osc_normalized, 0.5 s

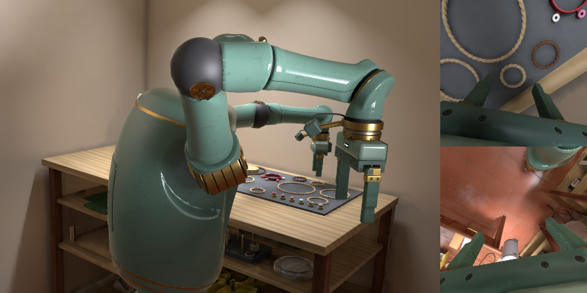R 324 -422 278, 0 0 -100, 0 100 0, 110. L 596 565 64, 0 0 -100, 15 99 0, 70. Base. Camera -35 -1240 565, 14 97 -22, 99 -13 5

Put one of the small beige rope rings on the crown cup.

[0.000, 0.000, 0.000, 0.000, 0.000, 0.000, -1.00, 0.034, -0.004, -0.260, 0.000, 0.000, 0.000, -0.27, 0.000, 0.000, 0.000]
